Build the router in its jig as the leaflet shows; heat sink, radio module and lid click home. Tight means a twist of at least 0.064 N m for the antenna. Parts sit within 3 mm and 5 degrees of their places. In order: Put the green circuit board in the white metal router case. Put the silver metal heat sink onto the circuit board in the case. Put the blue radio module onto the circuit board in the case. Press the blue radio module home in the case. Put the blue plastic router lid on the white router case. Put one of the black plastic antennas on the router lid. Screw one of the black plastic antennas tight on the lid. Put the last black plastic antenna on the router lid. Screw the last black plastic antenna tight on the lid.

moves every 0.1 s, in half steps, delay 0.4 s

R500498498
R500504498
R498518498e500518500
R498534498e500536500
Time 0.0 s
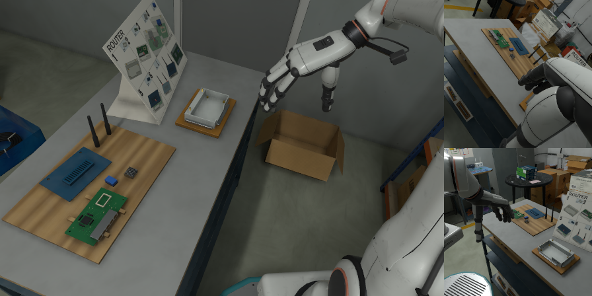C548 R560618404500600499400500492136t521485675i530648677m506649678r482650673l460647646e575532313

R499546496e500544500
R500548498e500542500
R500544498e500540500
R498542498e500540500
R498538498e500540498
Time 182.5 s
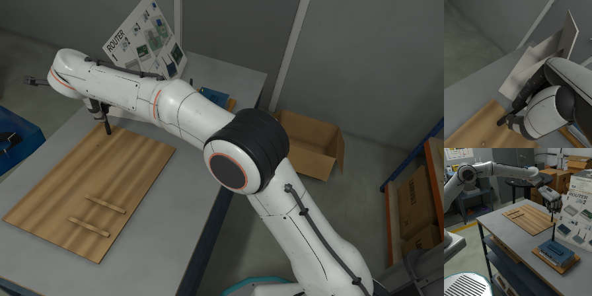C548 R426657425495600508506493600002t521548676i523581678m509562605r486557594l470555584e516579327

Rt501507498i501493497m500500496r500500496l500501497
Rt501511497i501491497m500499495l501501496
Rt501510497m500500495r500500496
Rt501510497i502490497m500500495r500500496l501501496
Rm500500496r500500496
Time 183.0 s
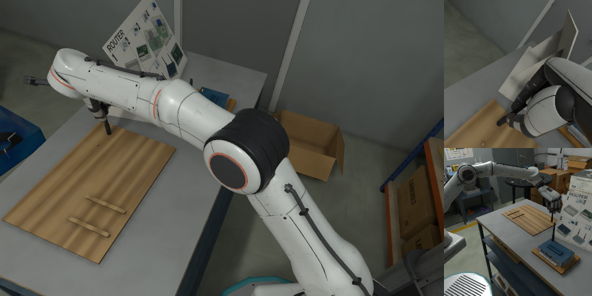C548 R426657425495600508506493600000t521550677i523577678m509562605r486557593l470555584e516579327

Rm500500496r500501496l501501497
Rm500500496r500501496l500501497
hold
Rm500500496r499501496l500501497
R502494500
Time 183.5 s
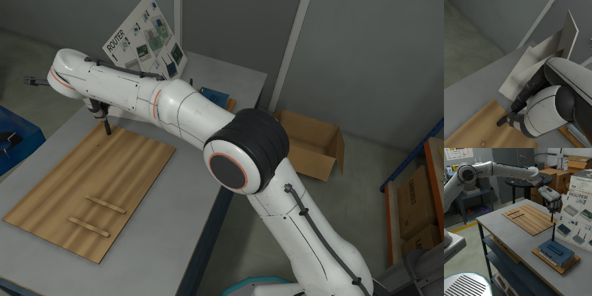C548 R426657425495600508506493600000t521551676i524577678m509562597r486557587l470557578e516579327

R504476499m500501497r500501497l500501497
R504452497m500502498r500502498
R505424497
R508406498
R512392500500498500500m500500499r499502499
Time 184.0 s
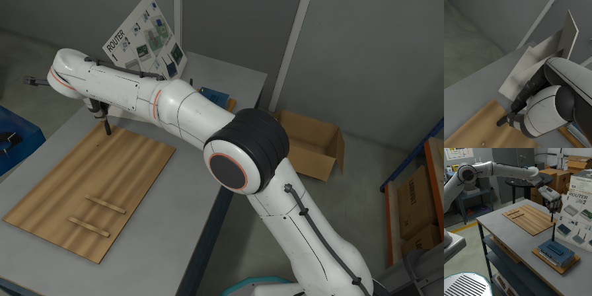C548 R426655425495600508506493600000t521551676i524577678m509563591r486558581l469559573e516579327

R517390503500496500500
R533398514498492500500
R553412530498488498500
R575442548500482500500
R587474558500478500500
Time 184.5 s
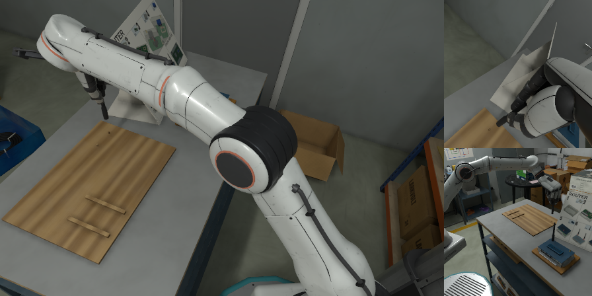C548 R427633425495600508505492600000t521551676i524577678m509564589r486561579l469559572e519575326

R594492562500478500500
R593496565500478502500
R595496564500478502500
R595496564502476502500
R592498563502476502500
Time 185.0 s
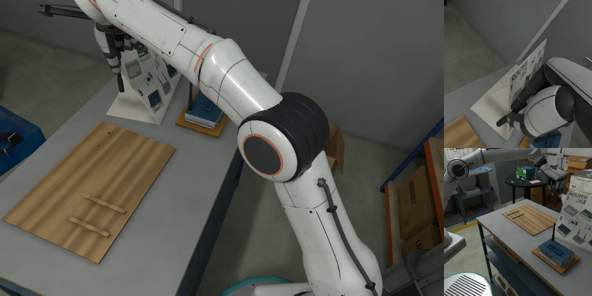C548 R445618436495600506490493599000t521551676i524577678m509564589r485561579l469559572e531568328

R592498563500478502500
R595498564500478502500
R593500565500478502500
R590502563500478502500t502509497
R589512564502478500500
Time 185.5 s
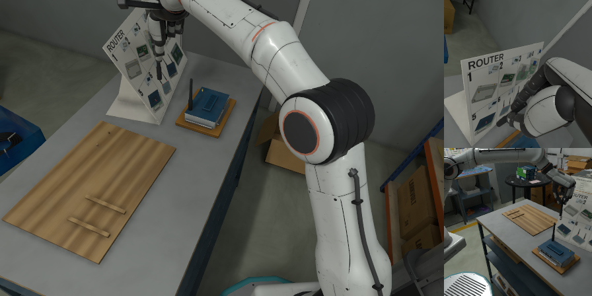C548 R469618454493600505468493594000t521551676i524577678m509564589r485561579l469559572e544566334

R572540553502482500500
R553570540500488502500
R530586525500492502500
R513586514
R503566505
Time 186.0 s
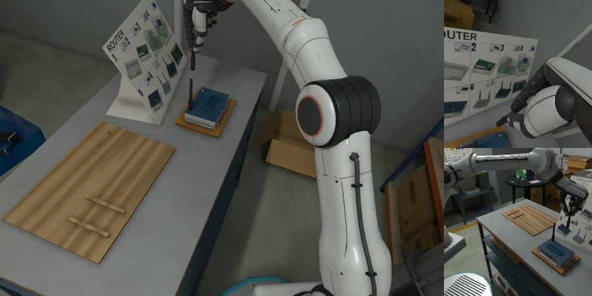C548 R493620472492600504448493585000t521551676i524577678m509564589r485561579l469559572e552573347

R500542502
R500516500
R500504498
hold
hold
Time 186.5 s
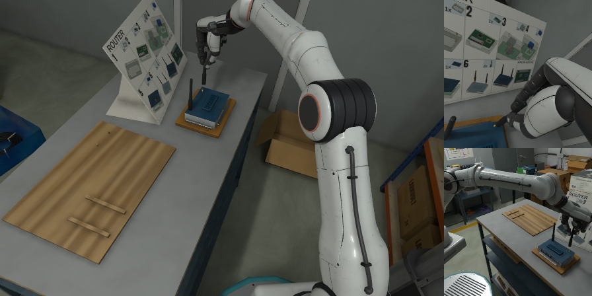C548 R499640477491600503444493583000t521551676i524577678m509564589r485561579l469559572e554576351

hold
hold
R499500496
R497500496
hold
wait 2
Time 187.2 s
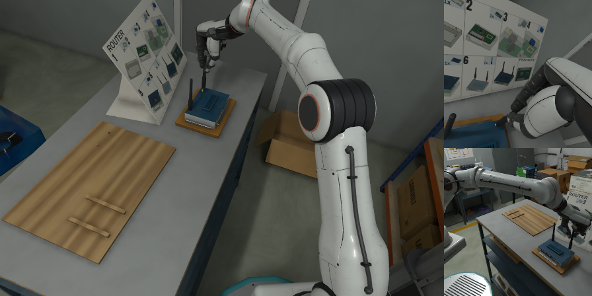C548 R499642477491600503444492583000t521551676i524577678m509564589r485561579l469559572e554576351

R500500498500498500500t503510498
R500502500
R500506502
R500508502502500500500
R500508500
R500508498
R500508498
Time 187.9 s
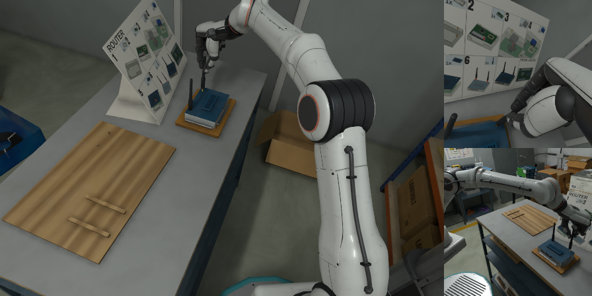C548 R498642478491600503443493582000t522551677i524577678m509564589r485561579l469559572e554576351

R500508498
R500506498
R500504498
R500502498
R500504498
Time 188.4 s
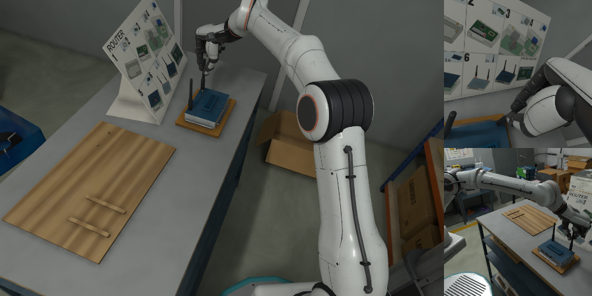C548 R498645478492600504443492582000t522551677i524577678m509564589r485561579l469559572e554577351

R500498498
hold
hold
hold
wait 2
Rt501508498i500493498
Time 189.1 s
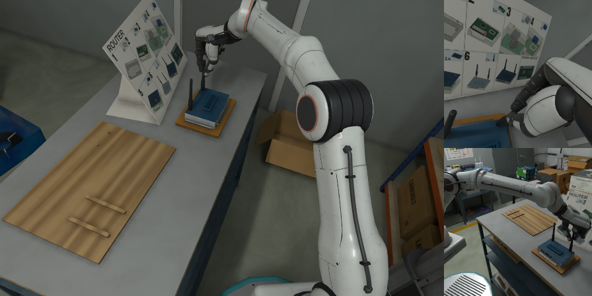C548 R498646478492600504443492582000t522549677i523578679m509564589r485561579l469559572e553577351

Rt500503499i500497499
Rt500499500i500501500
hold
Rt500498500i500502500
Rt501498500i500502500
Rt500495500i499506500m500499502r500499501l500499501
Rt500491500i498512500m500498507r500498506l501498505
Rt499487500i498516500m500499505r500498505l501498505
Rt500491500m500499509r500498509l501498508
Rt500496500m500500506r500500505l500499505
Rm499501506r500501505l500500504
Rm499500503r500500503l501500502
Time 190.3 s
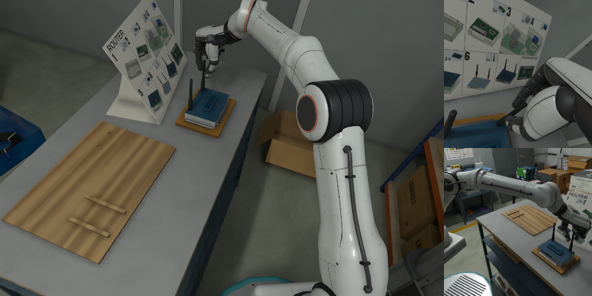C548 R498646478492600504443492582015t522540677i522590678m509562594r486559584l469557576e553577351

Rt500501500m500500503l501500502
Rm500500503r500499502l501500502
Rm500500503r500499502l500500502
hold
R500508498498498502500
R500522500495498503500m500500501
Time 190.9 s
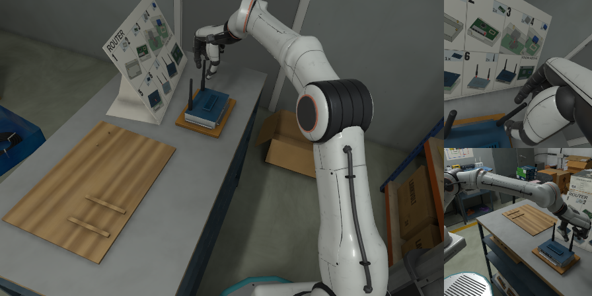C548 R498646478492600504443492582022t521536677i521597679m509562603r486558592l470556584e553577351

R502530502491500504500
R502530502491500504500
R502530500491500504500
R500530500493500504500
R500526500492500502500
R500522500492500502500
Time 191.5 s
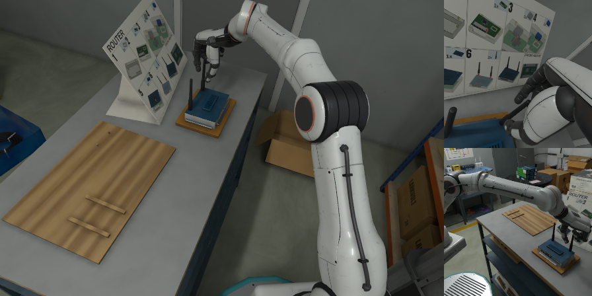C548 R498651478489599499443495582022t522536677i521597679m509561605r486557593l469556585e554581355

R500512498
hold
hold
R502498498
hold
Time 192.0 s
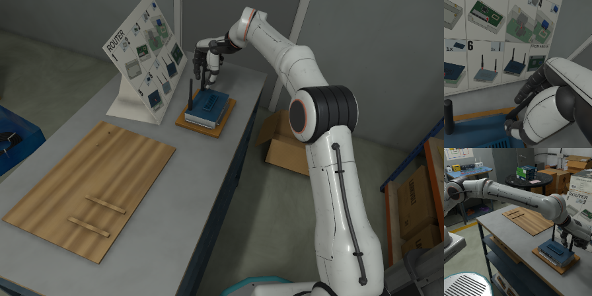C548 R498659478487599491443500582022t522536677i521597679m509561605r486557593l469556585e553586359

hold
Rt500506500i500493500
hold
Rt500505500i500493500
Rt500505500i501493500
Ri501493500
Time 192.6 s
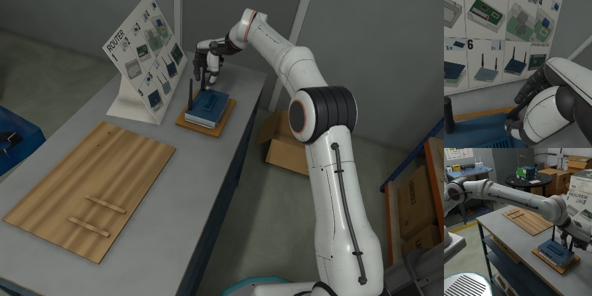C548 R498659478487599491443500582020t522538677i521596679m509561605r486557593l469556585e554586359

Rt500505500i501493500
Rt499505500i500493500
Rt499505500i500493500
Rt500500499i501492499
Rt500504499i501495498
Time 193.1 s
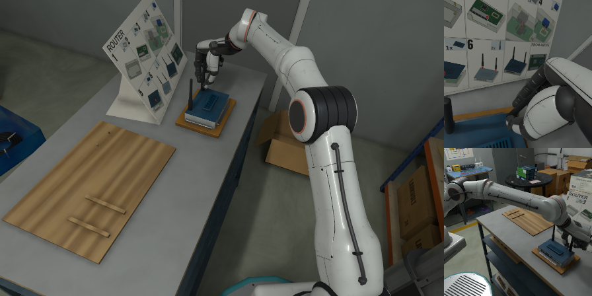C548 R498659478487599491443500582006t522546677i523584679m509562605r486557593l469556585e554586359

R500500498t500508498i501492497m500500498r500500498l501500498
Rt501512497i502490496m500499495r500500496l501501496
Rt501512496i502489496r500500496
Rm500500495r500500496l501501496
Rt501511497m500500495r500500496l501501497
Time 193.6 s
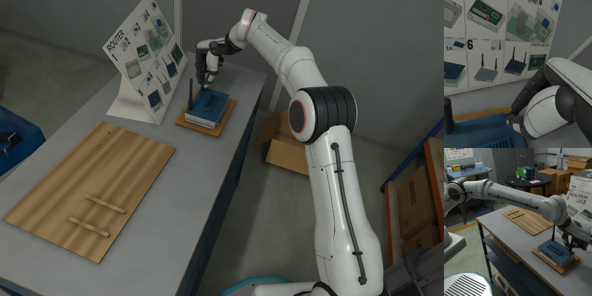C548 R498659478487599491443500582002t521548677i523579679m509562605r486557593l469556584e554586359

Rr500501496l501501497
Rm500500496r500501496l500501497
Rm500500496r500501496l500501497
hold
Rm500500496r500501496l500501497
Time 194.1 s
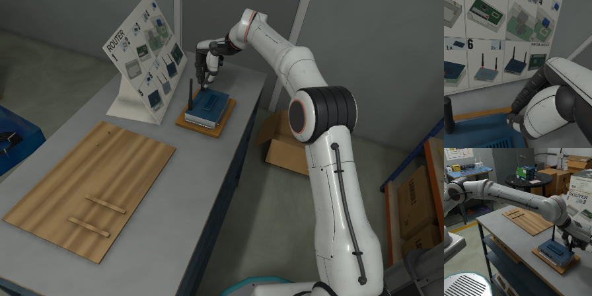C548 R498659478487599491443500582000t522548677i523579678m509561597r486558586l470558578e554586359

hold
Rm500501497r499502498l500501498
hold
Rm500502498r499502499
hold
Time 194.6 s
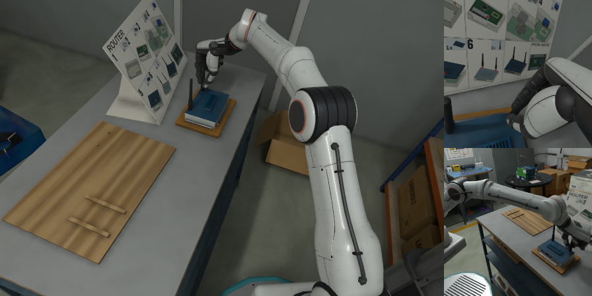C548 R498659478487599491443500582001t522548677i523579678m509562591r486559581l469559573e554586359

hold
Rt501506498i501494498m500499502r500499501l500500501
Rt500496500i500504500m500499504r500499503l500499502
Rt498495500i501505500m500499504r500499504l501499503
Rt494497500i506503500m500500504l501499503
Rt489502500i510498500m500500503r500499503
Rt488507500i512494500m500500503l501500502
Rt491508500i508493500r500500502
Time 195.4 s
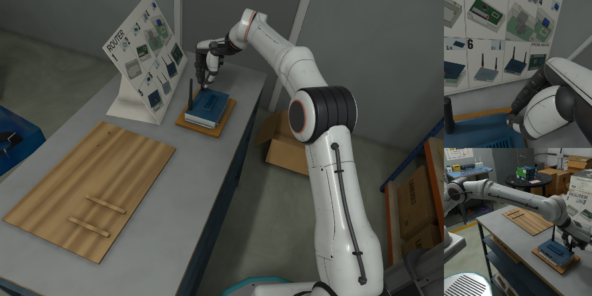C548 R498659478487599491443500582006t521545677i523582678m509563593r486560582l469559575e554586359

Rt499508500i502493499m500500502r500500502l501500502
Rt506509499i496490498
Rt509510499i494489497
Rt510507499i496493498m500500501r500500501
Ri497494498l500500501
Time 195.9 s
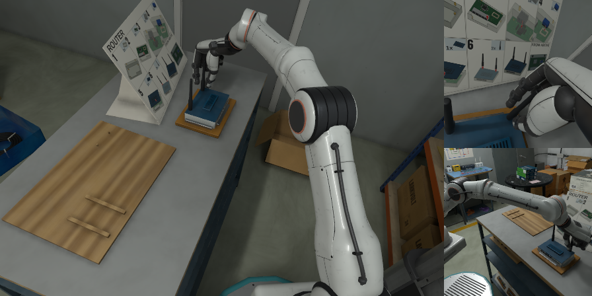C548 R498659478487599491443500582000t507552677i537576678m509563597r486559586l469559578e554586359

Rt510506499i496495498
Rt511507498i496494497m500500501
Rt511508497i495494496
Rt512509497i495493496
Rt512510497i495492497
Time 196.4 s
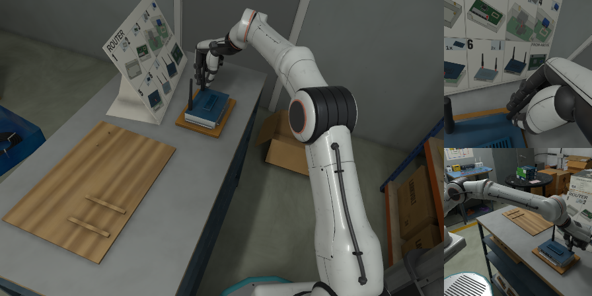C548 R498659478487599491443500582000t511552677i532574679m509563598r486559588l469559579e554586359

Rt512511497r500500501
hold
Rt504500499i499502500
Rt503497499i499505500
Rt502496500i499505500
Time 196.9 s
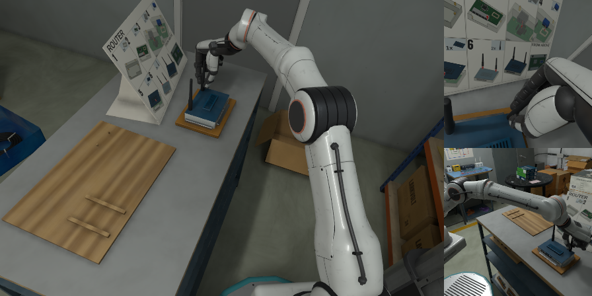C548 R498659478487599491443500582001t519548677i524578679m509563599r486559588l469559580e554586359

Rt497497500i503503500
Rt490501500i508500500
Rt486505500i512496500
Rt487508500i511493500
Rt495508499i506492499
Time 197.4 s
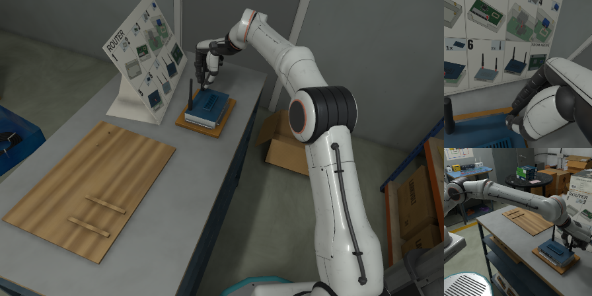C548 R498659478487599491443500582008t522544677i523583679m509563599r486559589l469559580e554586359

Rt503509499i499491498
Rt509510499i495489497
Rt511507500i495492498
Ri496494498
Rt510506499i496495498
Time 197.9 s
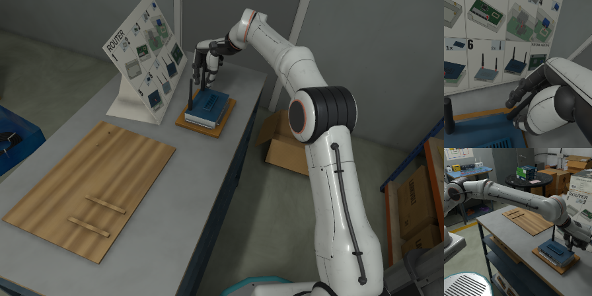C548 R498659478487599491443500582000t508553676i535573678m509563599r486559589l469559580e554586359

Rt510507498i496494497
Rt511508497i496494496
Rt511508497i495493496
Rt512509497i495492497
Rt512510497i496491497
